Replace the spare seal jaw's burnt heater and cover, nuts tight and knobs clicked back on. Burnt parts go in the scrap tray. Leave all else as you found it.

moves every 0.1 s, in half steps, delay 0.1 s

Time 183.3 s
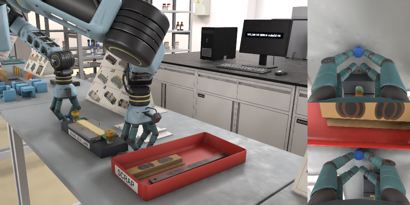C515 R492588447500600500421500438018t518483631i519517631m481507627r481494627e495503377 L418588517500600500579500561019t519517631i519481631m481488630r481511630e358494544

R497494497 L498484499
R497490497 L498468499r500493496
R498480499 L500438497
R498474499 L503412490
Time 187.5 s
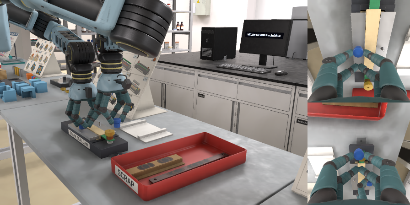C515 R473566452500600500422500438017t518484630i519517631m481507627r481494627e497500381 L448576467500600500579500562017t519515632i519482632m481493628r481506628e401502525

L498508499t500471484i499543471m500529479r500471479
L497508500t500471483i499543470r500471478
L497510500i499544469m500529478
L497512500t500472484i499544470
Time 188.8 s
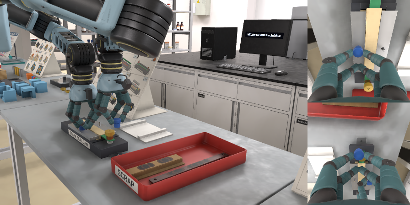C515 R473566452500600500422500438017t518484630i519517631m481507627r481494627e497500381 L448577467499600500579500562016t519514630i519482632m481495627r481504627e401503524

Lt500499500i500499500m500501500r500501500
Lt500502500i500498500m500498500r500502500
L497494500501502498500t500504500i500496500m500496500r500504500
L497484500t500509499i500492499m500488501r500512501
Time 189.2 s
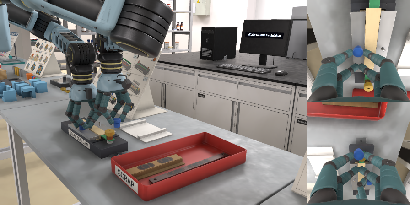C515 R473566452500600500422500438017t518484630i519517631m481507627r481494627e497500381 L448577467499600500579500561021t519517631i519480632m481493628r481507628e401503524

R496500502t500510497i500482492 L496470502t500509499m500487502r500514502
R491500511 L489456507500500500500t500505500i500497499m500488502r500513502
R484502523 L480448515i500501500m500492502r500509502
R469504547e498510557 L458454536m500495502
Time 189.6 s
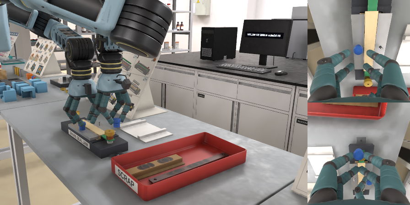C515 R472566453500600500422500438017t518483631i519517631m481507627r481494627e497500381 L447572468500600501579500561035t519525631i519474631m481480630r481520630e401501525

R455506572 L433466557e438472558
R442508594 L409480578m500498500e409470571
R433510608 L393488591500498500500e390466573
R429512613 L386494596m500499500r500501500e372468569
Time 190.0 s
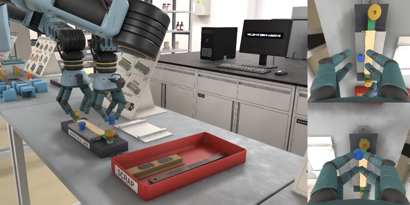C515 R465568466500600499422499438017t518483631i519517631m481507627r481494627e495503396 L436567478500600500579499561033t519525631i519476631m481477631r481523631e389496536

R432512610 L388494594
R441512592 L398496585
R454512573 L413496569
R469514547 L437498549
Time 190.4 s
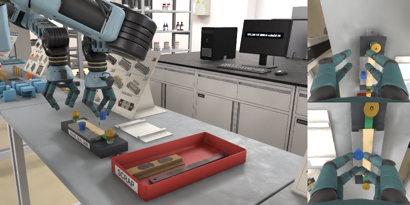C515 R457570480500600499422499438017t518483631i519517631m481507627r481494627e490506410 L422566490501600500579499562033t519525631i519476631m481476631r481524631e374492543

R483516525 L456498532
R492516509 L476498517
R497514500
R498508499
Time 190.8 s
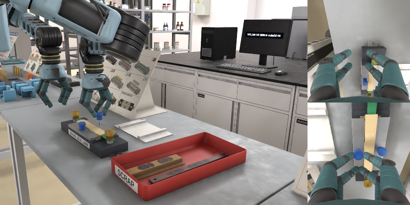C515 R454572485500600499422500438017t518483631i519517631m481507627r481494627e486507416 L415566496501600500579499562033t519525631i519476631m481476631r481524631e362490545

hold
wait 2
R498500499
R498502499i500484494
R500506500
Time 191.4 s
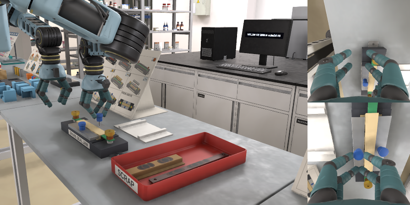C515 R454573485500600500422500438017t518483631i519517631m481507627r481494627e486508416 L415566496500600500579500562033t519525631i519476631m481476631r481524631e361490545

R500508500
R498510499
R500510497
R500510497
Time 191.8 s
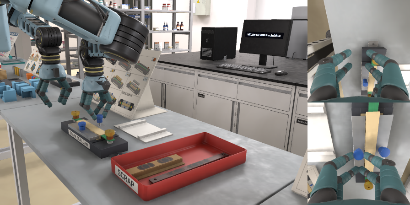C515 R454575485500600500422500438017t518483631i519517631m481507627r481494627e485508416 L415566496500600500579500562033t519525631i519476631m481476631r481524631e361490545

R500510497
R500510497
hold
hold
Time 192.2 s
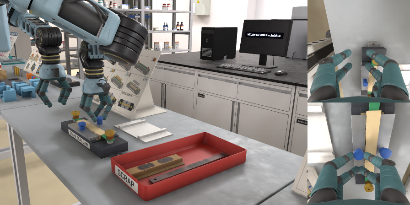C515 R454576485500600500422500438017t518483631i519517631m481507627r481494627e485509416 L415566496500600500579500562033t519525631i519476631m481476631r481524631e361490545

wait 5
R500498497
hold
hold
R500502497t501518492i500473487m500485492r500515492
R500506497t501527486i500462475m500474482r500526482
R500508497t500528485i500460473m500472480r500528480
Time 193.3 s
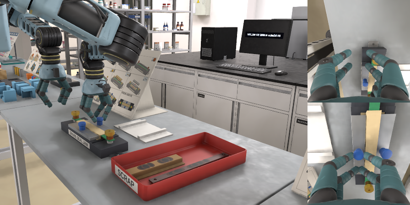C515 R454576485500600500422500438017t518483631i519517631m481506627r481495627e485509416 L415566496500600500579500562033t519525631i519476631m481476631r481524631e361490545

R500508497t500528485i500459472
R500510497
R500512497r500527480
Rt500527486
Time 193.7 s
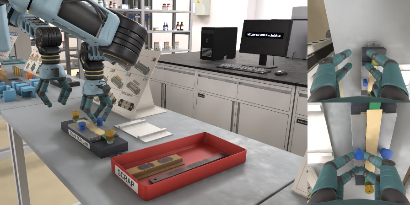C515 R454577485500600500422500438016t519485630i519517631m481505627r481496627e485509416 L415566496500600500579500562033t519525631i519476631m481476631r481524631e361490545

R501510496
R501502496
R501496496
R501494496
hold
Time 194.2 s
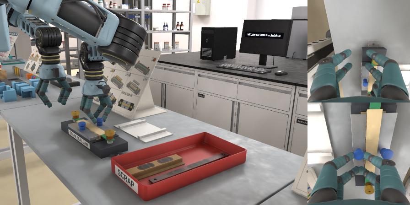C515 R454577485500600500422500438016t519484630i519516631m481505627r481496627e485509416 L415566496500600500579500562033t519525631i519476631m481476631r481524631e361490545

hold
hold
Rt500521490i500467481m500478486r500521486
R501496496500502500500t500507497i500488495m500492496r500508496
Rt500499500i500501500m500501500r500499500
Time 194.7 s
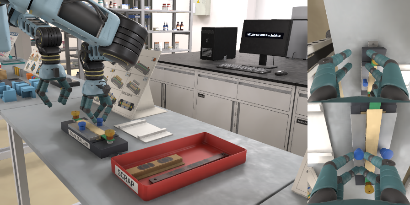C515 R454577485500600500422500438016t519484630i519517631m481505627r481495627e485509416 L415566496500600500579500562033t519525631i519476631m481476631r481524631e361490545

R501494496t500497500i500503500m500503500r500497500
R500482497t500496500i500505500m500505500r500495500
R499466494t500492500i500507500m500512502r500487502
R501452486i500505500m500513503r500486503
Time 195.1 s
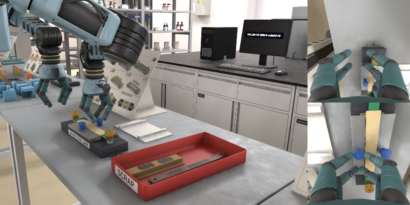C515 R454576485500600500421500438024t519480630i519521631m481509627r481491627e485509416 L415566496500600500579500562033t519525631i519476631m481476631r481524631e361490545

R505446468t500497500m500512503r500488503
R513456433m500508502r500492502
R519468397
R524482368t500501501r500497501
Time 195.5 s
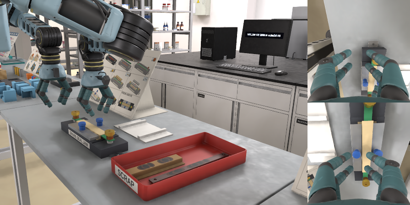C515 R455569480500600500421500438033t519475630i519525631m481522630r481478630e488507413 L415566496500600500579500562033t519525631i519476631m481476631r481524631e361490545

R527488349
R527494342
R527494342497498500500
R525496355
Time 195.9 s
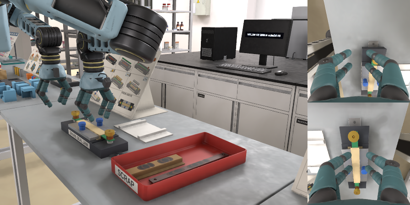C515 R459567458500600501421501438032t519476631i519525631m481523631r481476631e495504394 L415566496500600500579500562033t519525631i519476631m481476631r481524631e361490545

R519496374497498500500
R514498406
R508498437
R503500464
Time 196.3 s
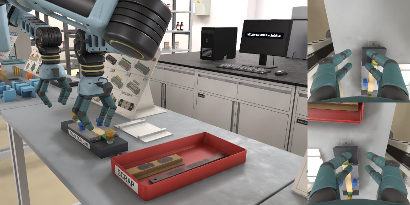C515 R462566440500600501422501438032t519476631i519525631m481523631r481476631e496500373 L415566496500600500579500562033t519525631i519476631m481476631r481524631e361490545

R501500483
hold
hold
hold
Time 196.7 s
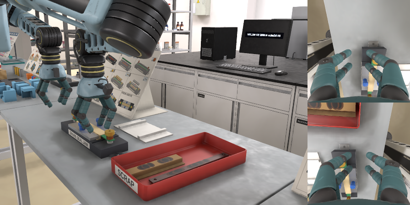C515 R463566437500600500422500438032t519476631i519525631m481523631r481476631e495499369 L415566496500600500579500562033t519525631i519476631m481476631r481524631e361490545

hold
hold
hold
hold
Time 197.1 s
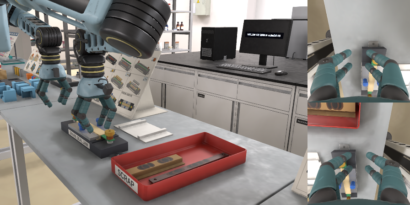C515 R463566437500600500422500438032t519476631i519525631m481523631r481476631e495499369 L415566496500600500579500562033t519525631i519476631m481476631r481524631e361490545

hold
hold
hold
hold
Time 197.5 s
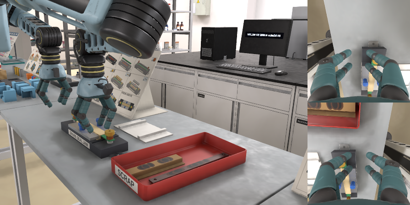C515 R463566437500600500422500438032t519476631i519525631m481523631r481476631e495499369 L415566496500600500579500562033t519525631i519476631m481476631r481524631e361490545

done
